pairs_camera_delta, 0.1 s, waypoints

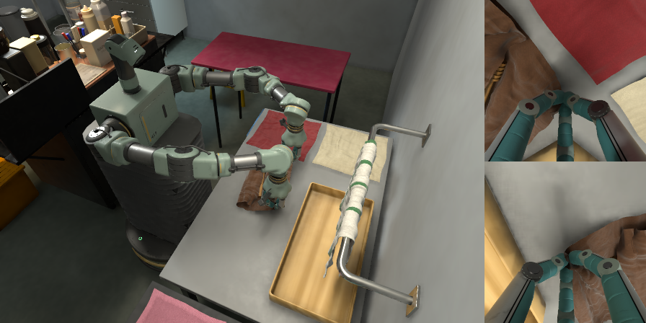R 120 153 1120, 4 68 73, -39 -66 64, 3, tips 0 -3 148, 11 7 147, -10 7 148. L 203 -21 1276, 4 68 73, 58 -61 54, 0, tips 0 4 148, 7 -4 148, -7 -4 150. Base. Camera 1769, -4 -68 -73

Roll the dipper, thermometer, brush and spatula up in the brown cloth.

R: position x=-2 y=-2 z=+0 grip=-3 thumb thumb_x=+0 thumb_y=+14 thumb_z=-8 index index_x=-15 index_y=-10 index_z=-9 middle middle_x=+14 middle_y=-10 middle_z=-8 | L: position x=-2 y=-2 z=-1 rotation rx=+0.0 ry=+0.1 rz=+0.1 grip=+7 thumb thumb_x=+0 thumb_y=-13 thumb_z=-7 index index_x=-17 index_y=+9 index_z=-11 middle middle_x=+18 middle_y=+11 middle_z=-11 | base forward=+0 left=+0 turn_left=+0.0
